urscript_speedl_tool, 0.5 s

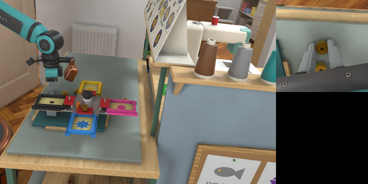R -311 593 1064, 0 100 0, -29 0 96, 23. Camera 620, 5 46 89, 99 -11 0

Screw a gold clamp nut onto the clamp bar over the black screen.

speedl(in_tool([-0.035, -0.113, -0.105, 0.00, 0.00, -1.28]), a=5)
rq_move(254)
